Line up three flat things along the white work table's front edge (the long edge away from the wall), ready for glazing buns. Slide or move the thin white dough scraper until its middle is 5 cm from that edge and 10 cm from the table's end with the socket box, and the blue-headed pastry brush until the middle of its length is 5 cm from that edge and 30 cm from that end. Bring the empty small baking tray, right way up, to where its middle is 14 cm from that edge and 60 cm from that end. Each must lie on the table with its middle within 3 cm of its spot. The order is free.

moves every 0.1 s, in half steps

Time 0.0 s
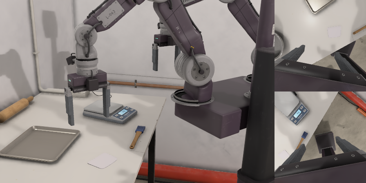C519 R532592602500600500584500555110e588507577 L462605486500600500583500555110e515502500

R503500501500500500494 L503498501
R496508491500504500500
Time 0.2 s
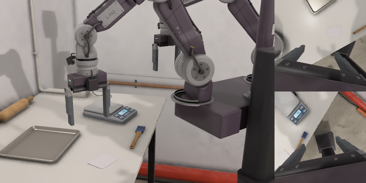C519 R532592601500600500584500555109e588507577 L463605486500600500583500555110e515502500

R486524478500512500484
R472544461500520500500
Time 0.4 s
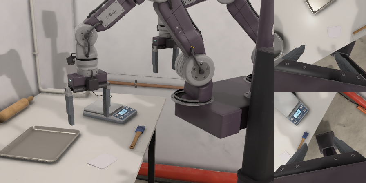C519 R529595599500600500587500550094e587508577 L463604486500600500583500555110e515502500

R460560447500526500488
R453570440501530502500
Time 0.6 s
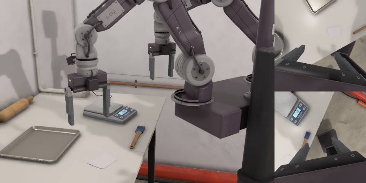C519 R525602593501600500591499541082e582510575 L462604486500600500583500555110e515503500

R451574437499532503489
R451574434499532503500
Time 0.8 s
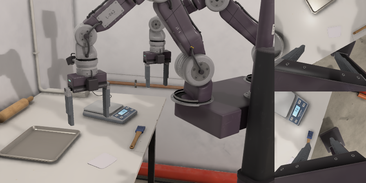C519 R519610586501600500595499530071e577515573 L462605486500600500583500555110e515502500

R451574434499534503489
R451576437499534503500
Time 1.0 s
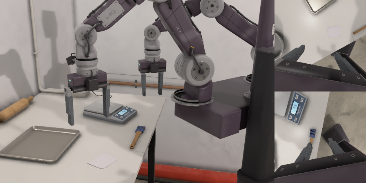C519 R514618579501600500598499518060e571520570 L462604486500600500583500555110e515502500

R451578437499532503492
R453580440499532503500
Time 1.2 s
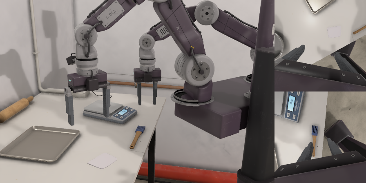C519 R509626573501600500600499507052e566527568 L462604486500600500583500555110e515502500

R457584442499532503496
R461586449499530503500
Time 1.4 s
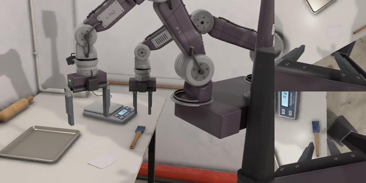C519 R504635567501600500600499496048e561535565 L462605486500600500583500555110e515502500

R467588457499528503500
R477578470499522503500
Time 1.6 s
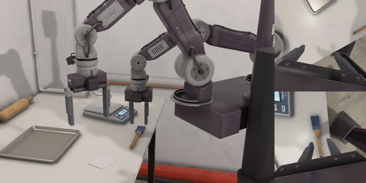C519 R501644563502600501599499486048e557544562 L462605486500600500583500555110e515502500

R486560483499516503500
R494534492499510503500
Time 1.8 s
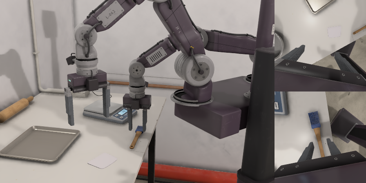C519 R500650561501600500598499481048e556550561 L462605486500600500583500555110e515502500

R499512498
R500500500499500503500
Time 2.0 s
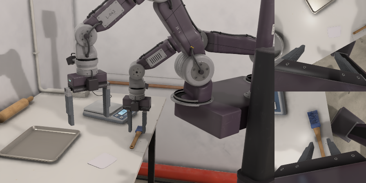C519 R500651561501600500598499480048e555551561 L462604486500600500583500555110e515502500

hold
hold
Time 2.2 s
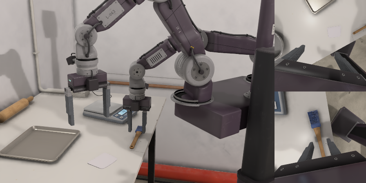C519 R500651561500600500598500480048e555551561 L462605486500600500583500555110e515502500

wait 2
R504498502
hold
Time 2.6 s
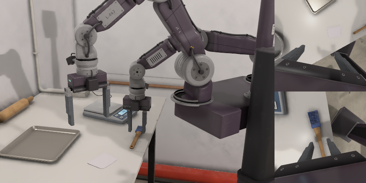C519 R500651561500600500598500480048e555551561 L462605486500600500583500555110e515502500

hold
hold
R503502501
